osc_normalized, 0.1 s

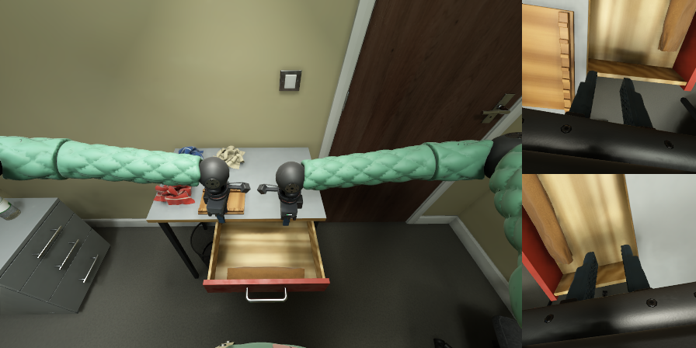R 551 -86 870, 0 -1 -100, 100 -2 0, 30. L 552 131 886, -1 0 -100, -100 10 1, 30. Base. Head 0 46. Camera 145 1 1518, 69 0 -72, 0 -100 0

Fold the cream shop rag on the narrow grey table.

[0.100, 0.065, 0.012, -0.001, 0.003, -0.014, 0.45, 0.100, 0.040, 0.022, -0.001, -0.006, -0.031, 0.46, 0.000, 0.000, 0.000, 0.000, 0.000]
